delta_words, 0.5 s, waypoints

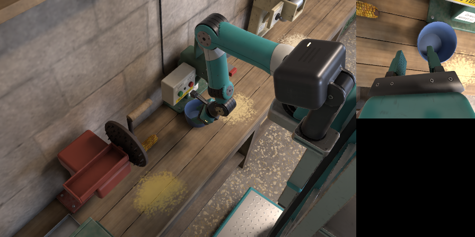R 95 1101 872, -48 79 37, 37 -20 91, 49. Camera 1237, 0 79 61, 100 -1 0

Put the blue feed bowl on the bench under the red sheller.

R right 4 down 6 away 4 tipnear 2 cw 3 tipleft 1
